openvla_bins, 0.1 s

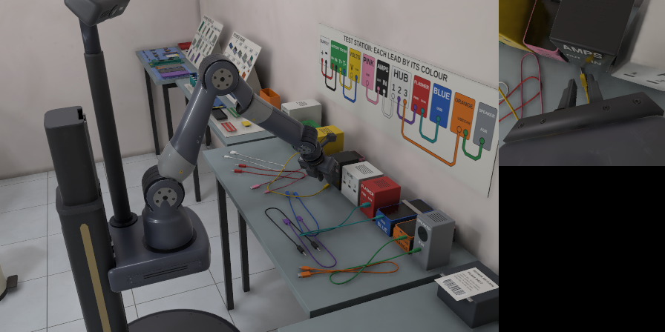R 251 42 1686, 38 54 75, 79 24 -57, 23. Base. Camera 1638, -4 -89 -45

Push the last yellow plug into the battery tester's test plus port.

128 133 130 128 128 128 53 128 128 128
